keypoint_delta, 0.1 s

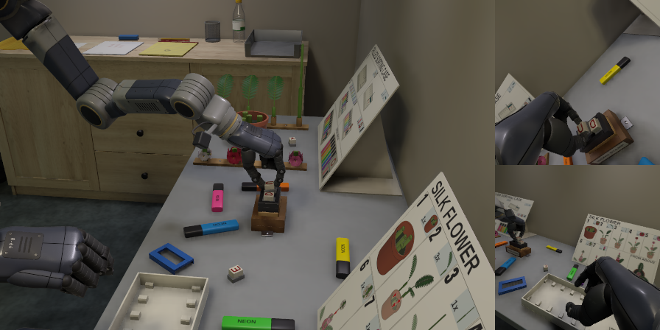R -214 416 531, 28 84 46, 96 -29 -5, 18, tips 15 24 124, 15 70 126, 7 44 74, -10 40 66, -22 39 60. L 43 467 892, 19 97 15, -97 17 14, 7, tips 16 -32 124, 16 -62 125, 7 -45 63, -10 -43 56, -22 -41 51. Base. Camera 558, 0 43 90, 100 0 0

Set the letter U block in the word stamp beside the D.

R500500500496502500504499499t500500500i499500500m500500500r500500500l500500500 L501501502504499499492502501t501492498i501509497m500501500r500500500l500500500 B500500500
